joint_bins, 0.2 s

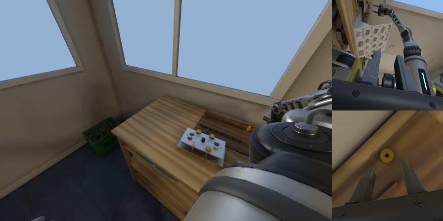R joints 69 105 -126 53 -75 34 -120, 27 -833 846, -15 -44 -89, -95 30 1, 44. L joints 103 52 -147 108 -159 -66 126, 302 102 1001, -32 -95 0, -1 0 100, 25. Torso joints 431. Base. Camera 105 -58 1320, 60 -54 -59, -67 -75 0

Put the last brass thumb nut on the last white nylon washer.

131 128 123 126 132 123 119 102 128 128 128 128 128 128 128 57 128 128 128 128
